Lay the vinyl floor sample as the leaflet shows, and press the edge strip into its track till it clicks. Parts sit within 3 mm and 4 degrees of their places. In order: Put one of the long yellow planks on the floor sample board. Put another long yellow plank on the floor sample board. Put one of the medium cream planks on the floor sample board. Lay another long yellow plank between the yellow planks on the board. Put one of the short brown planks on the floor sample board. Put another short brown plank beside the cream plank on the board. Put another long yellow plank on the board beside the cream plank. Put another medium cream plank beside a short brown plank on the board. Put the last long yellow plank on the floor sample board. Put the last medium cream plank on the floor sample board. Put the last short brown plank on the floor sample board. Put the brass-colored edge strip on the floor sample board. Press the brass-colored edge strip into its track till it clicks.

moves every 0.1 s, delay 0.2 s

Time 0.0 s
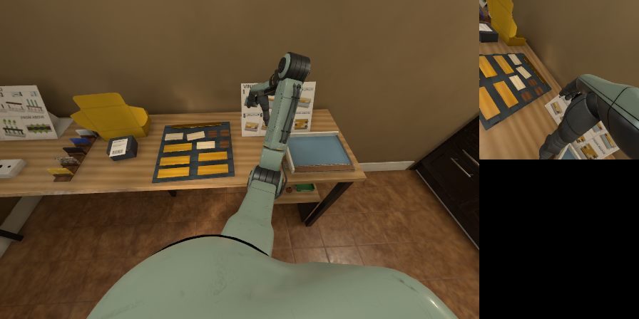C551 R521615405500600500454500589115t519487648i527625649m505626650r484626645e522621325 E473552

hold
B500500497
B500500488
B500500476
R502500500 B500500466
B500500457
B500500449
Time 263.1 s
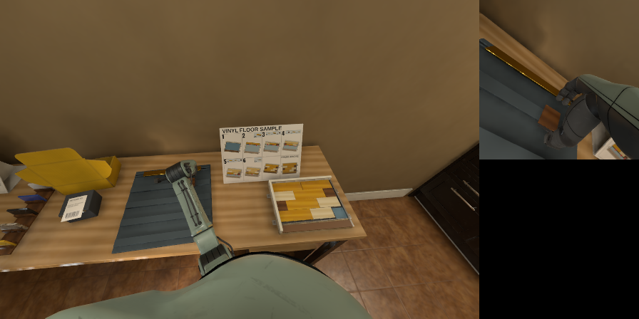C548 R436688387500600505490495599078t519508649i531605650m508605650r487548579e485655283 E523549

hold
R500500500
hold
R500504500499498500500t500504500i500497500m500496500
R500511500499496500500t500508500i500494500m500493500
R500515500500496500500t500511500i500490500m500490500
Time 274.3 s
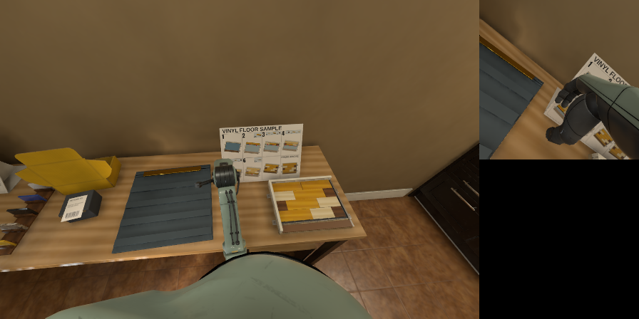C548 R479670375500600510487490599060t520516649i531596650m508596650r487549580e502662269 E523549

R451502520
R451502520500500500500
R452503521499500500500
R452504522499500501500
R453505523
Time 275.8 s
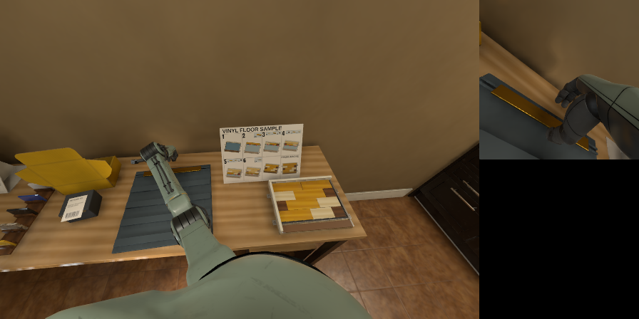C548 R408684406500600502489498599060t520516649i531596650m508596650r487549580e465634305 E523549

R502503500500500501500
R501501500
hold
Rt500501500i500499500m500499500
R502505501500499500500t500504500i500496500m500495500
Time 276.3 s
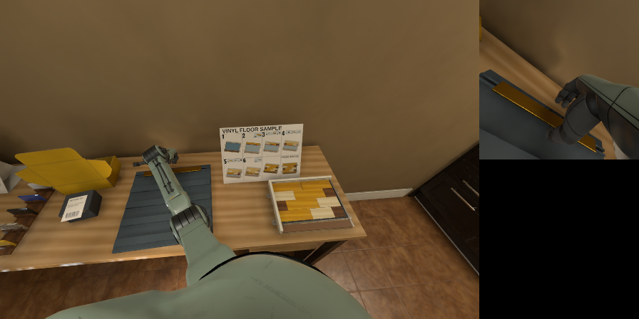C548 R407688406500600502489498599060t520516649i531596650m508596650r487549580e465633305 E523549

R503512501500497500500t500508500i500492500m500492500
R503515501500497500500t500510500i500490500m500490500
R501513501500498500500t500511500i500489500m500489500
R500509500t500511500i500489500m500489500
R500505500t500511500m500494500
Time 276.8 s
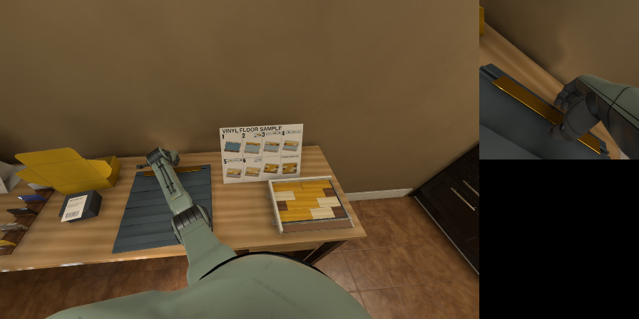C548 R408693407500600502485498599042t520525649i531587650m508587650r487549580e466634305 E523549

R501503500t500504500i500495500m500494500
Rt500503499i500498499m500498499
Rt501508497i499496498m500496498r500500497
Rt501513496i499494498m499494497r500500496
hold
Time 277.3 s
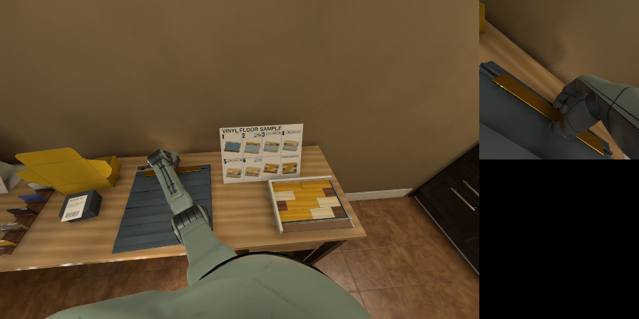C548 R408695407499600502485498599029t520531649i531579650m508579650r487549580e466634306 E523549

Rt501513497r500500497
Ri499494499m500494498r500500497
Rr500500497
Rr500501497
R500498500r500501497
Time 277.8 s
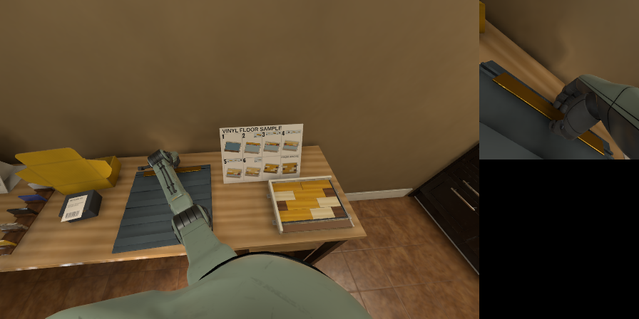C548 R408695407500600502485498599027t520532648i531579650m508579650r487549574e466634306 E523549

R500494500
R500485500r500501497
R500475500
R507470494500502500500
R517470487500505499500r500501498
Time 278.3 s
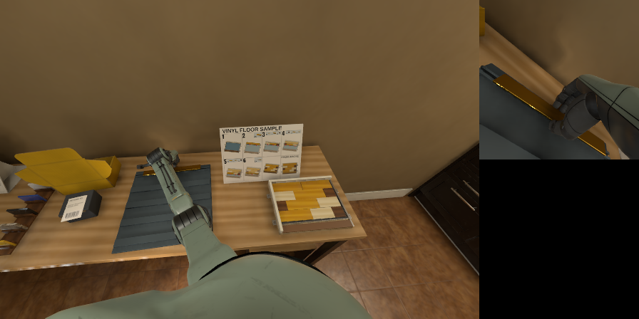C548 R408691407499600502485498599027t520532649i530579650m508579650r487550570e466634305 E523549

R526476480500508499500
R534483475500510499500
R540489472499511499500
R543491471499511498500
R544492471499510498500
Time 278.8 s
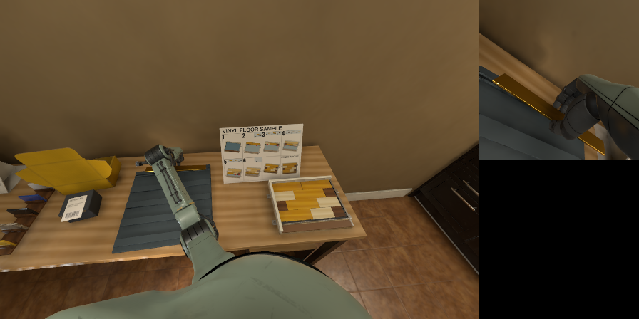C548 R421678397500600503498497600027t520532648i530579650m508579650r487551567e472642298 E523549

R545494472499509499500
R547495474499508498500
R548496475499506498500
R548496476499504499500
R549496478499503499500
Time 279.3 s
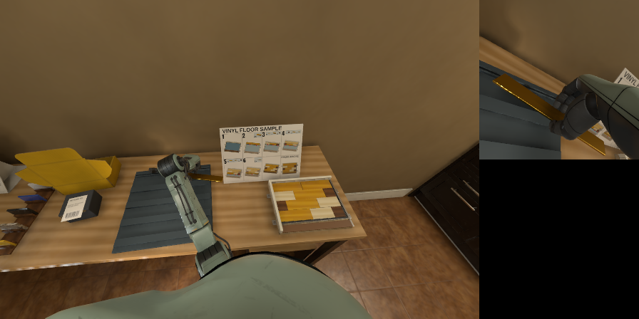C548 R446674382502600503515497599027t520532648i530579650m508579650r487551567e483654285 E523549

R550497479499502499500
R551498480
R551498481
R551498482
R551499482499499499500
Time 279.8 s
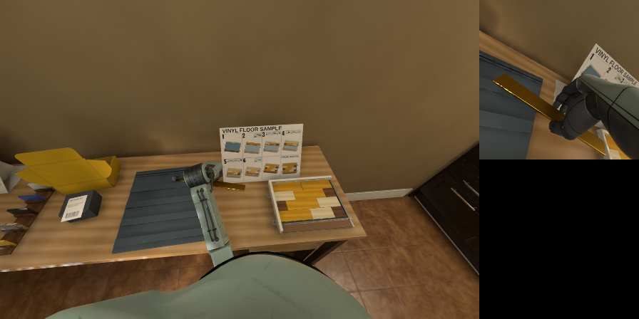C548 R473672371502600503518497598027t520532648i530579650m508579650r487551567e496661272 E523549

R551499483499498500500
R550499483500497500500
R551499484500497499500
R551499484499497499500
R551499485499497500500
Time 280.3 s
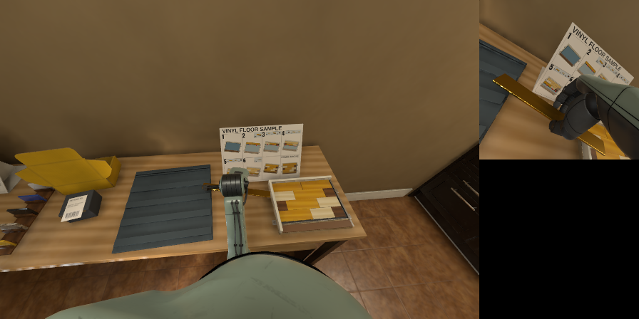C548 R500671361502600503514497599027t520532648i530579650m508579650r487551567e506664260 E523549

R551499485500497500500t500512497i500493498
R551499485500497500500
R551499485500497500500
R551500485500496499500
R551500485499496499500
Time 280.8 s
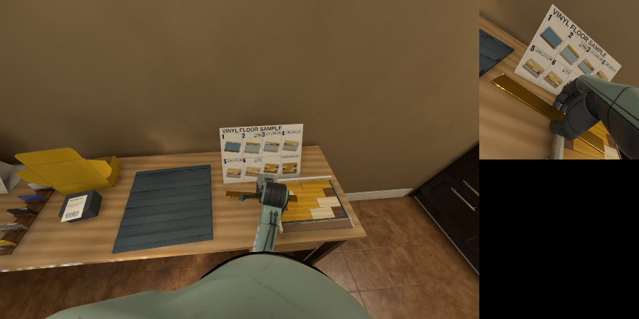C548 R529671353501600503508497600027t519532648i531578650m508579650r487551567e510665254 E523549

R551499485499496500500
R551499485499496500500
R552500486500496500500
R551501486500496500500
R551501485499496499500
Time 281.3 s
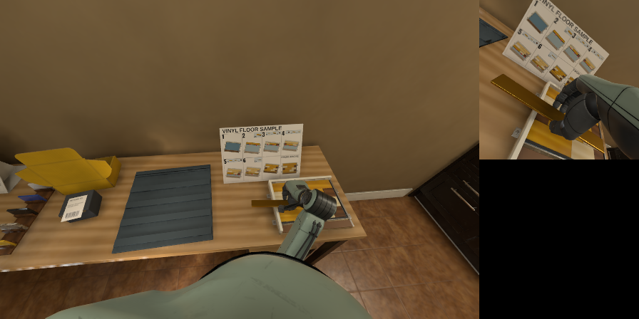C548 R557671345500600502499498600027t519532648i531578650m508579650r487551567e517664258 E523549

R551503485499496499500
R550508486499496500500
R541517488499497500500
R524531492
R508539496500500499500
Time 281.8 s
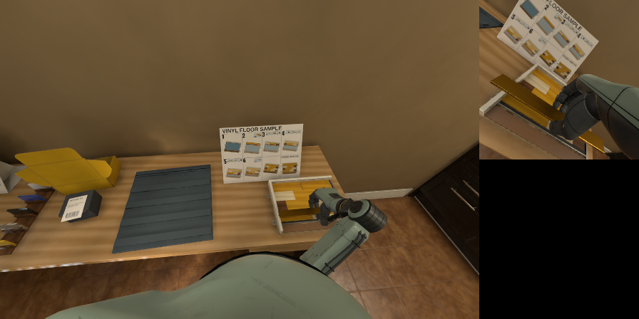C548 R585674337499600502491498600027t519532648i531578650m508579650r487551567e532661262 E523549

R498535498500500499500t502512497
R496525499
R497516500
R499508500
R499503500
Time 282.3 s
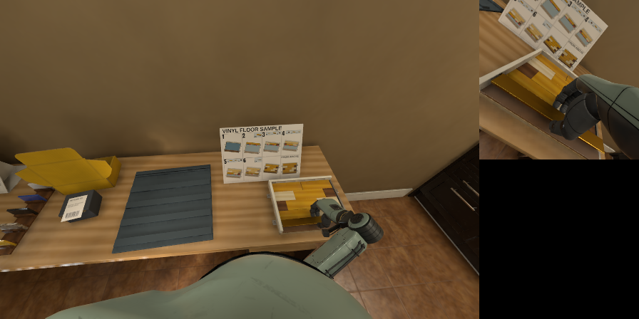C548 R589691335499600502490498600027t519532648i531578650m508579650r487551567e530662259 E523549

hold
hold
Rt501508499i499496499m500497499
Rt500501500i500499500m500499500
Rt500499500i500501500m500501500
hold
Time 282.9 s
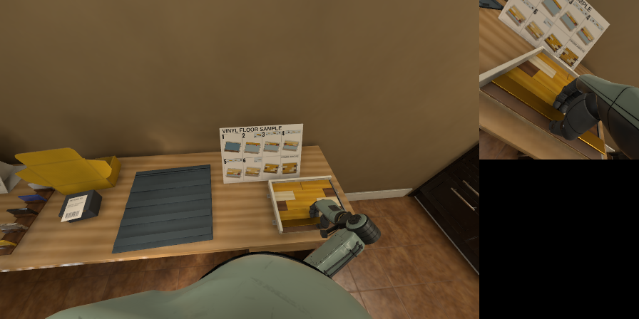C548 R588692335500600502490498600027t520532648i531578650m508578650r487551567e529662259 E523549

Rt500499500i500501500m500501500
Ri500502500m500502500
Rt500497500i500504500m500504500
Rt500497500
Rt501497500
Rt501497500
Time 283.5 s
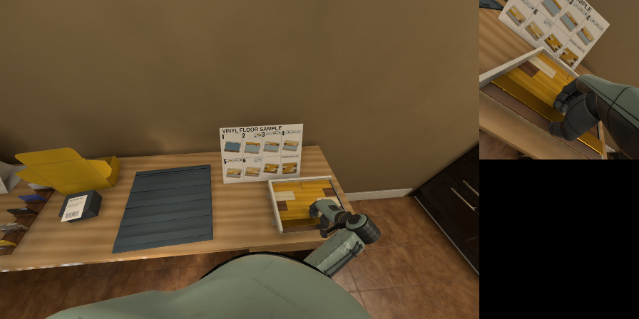C548 R588692335500600502490498600033t519529649i531581650m508581650r487551567e529662259 E523549

hold
Rt500498499
hold
Rt500501500r500500501
Rt500502501i500501500m500501500r500498506
R500498500
R500493500t500502500m500501500r500499506
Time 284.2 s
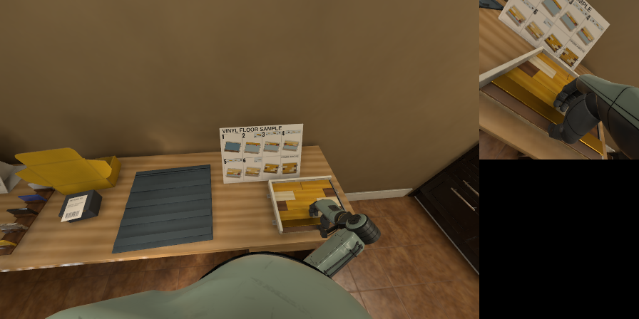C548 R588692335500600502490498600039t520525648i531583650m508583650r487551567e529662259 E523549

R500488498r500499506
R500488494r500499506
R501492489499500500500
R501497485498500500500
R501502485r500500501
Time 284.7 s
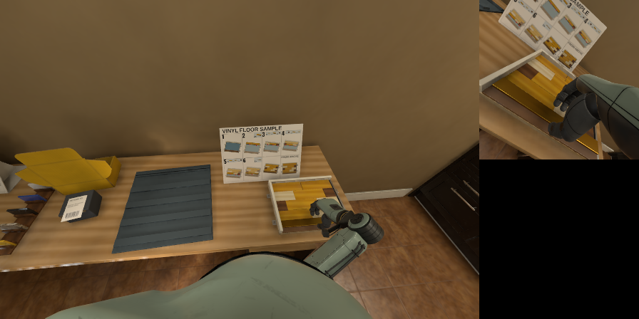C548 R588688334500600502491498600037t520528648i531584650m508584650r487549577e529662259 E523549

R501506491499500500500
R500507497
R500507500
R500507501
R500507500
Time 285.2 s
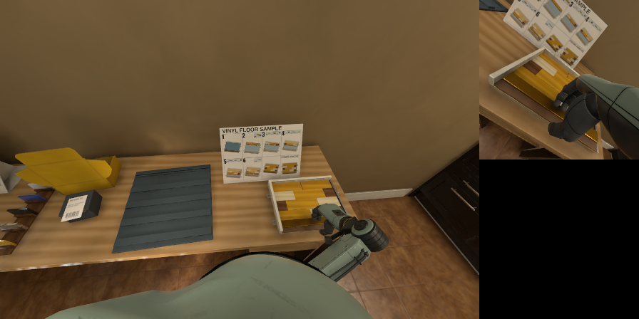C548 R589689328500600500491500600037t520528648i531584650m508584650r487548580e528662257 E523549

R500509500i499502500
R500511500i499502501m500502501
R500512499
R500512499
Ri500504501m500504501
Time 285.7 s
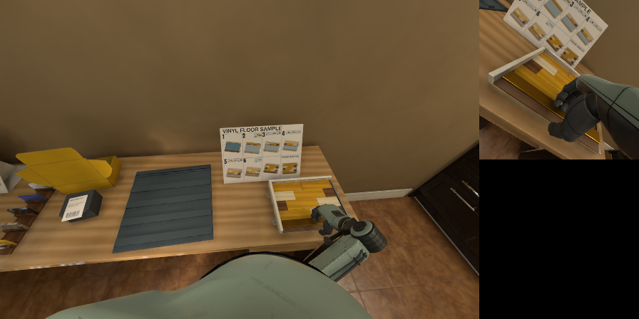C548 R589691329500600502490498600036t520528648i531583649m508583649r487548580e528663257 E523549

hold
Ri500505502m500504502
R500508500t499497500i499509502m500508502
R500501500t499493500i499514502m500513502
R500494500t500490500i499519501m500518501
R500486501t500489500i500521500m500519500
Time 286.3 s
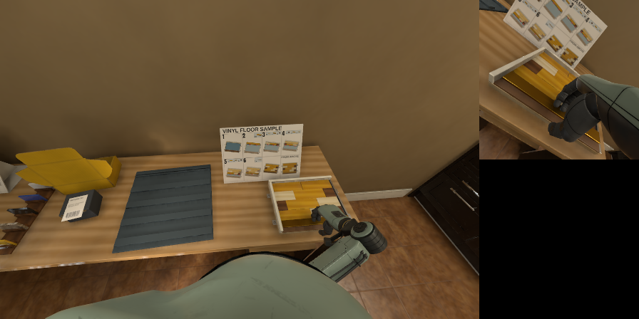C548 R589691329500600502490498600037t520527648i531583649m508584649r487548580e528663257 E523549

R500479500t500489500i501510499m500511499
R500478499500500500500t500489500
R500479498501500500500i501499500m501500500
R501480498502500500500t500496500i500499500m500499500
R501480497502500500500
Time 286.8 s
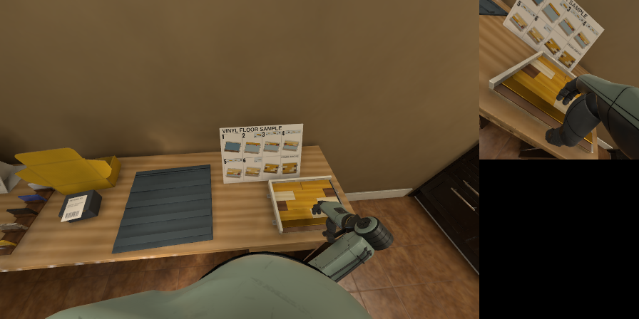C548 R589682328500600501491499600077t519510649i531605650m508606650r487548580e531662258 E523549

R501480495502500501500
R500480494503500501500
R500481493504500501500
R500481493504500501500
R501482493504500500500
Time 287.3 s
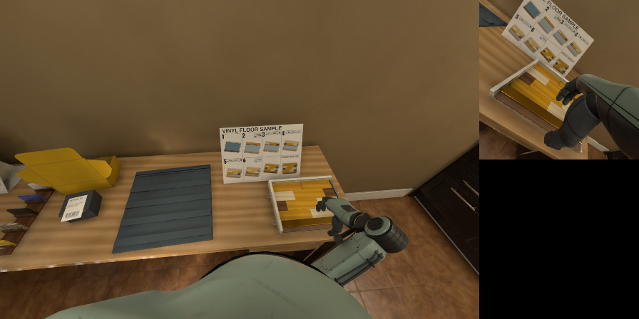C548 R589670326500600506491494599078t519507648i531604650m508605650r487548580e533661258 E523549

R501486494503500500500
R500493497502500501500
hold
hold
hold
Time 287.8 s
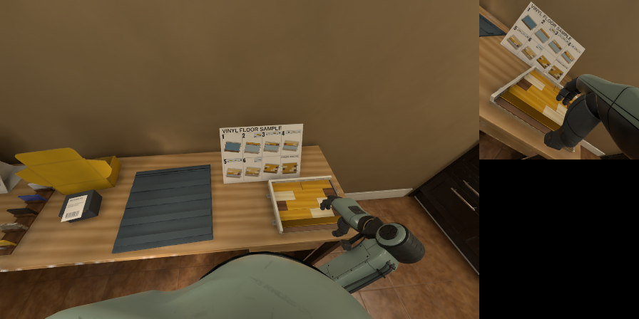C548 R589663323499599512491488599078t519507648i531604650m508605650r487548580e535661257 E523549

hold
hold
hold
hold
hold
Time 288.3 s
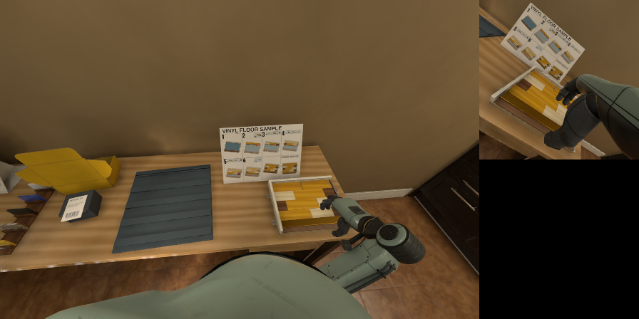C548 R589663323499599512491488599078t519507648i531604650m508605650r487548580e535661257 E523549

hold
hold
hold
hold
hold
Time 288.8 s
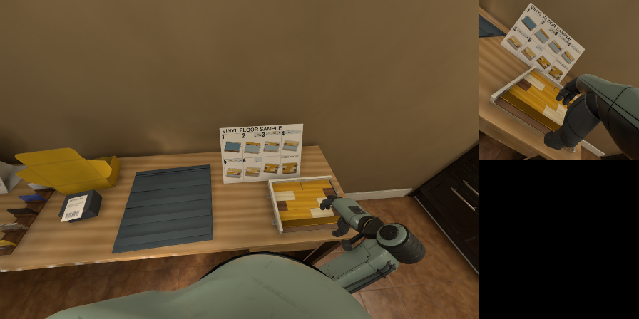C548 R589663323499599512491488599078t519507648i531604650m508605650r487548580e535661257 E523549

done
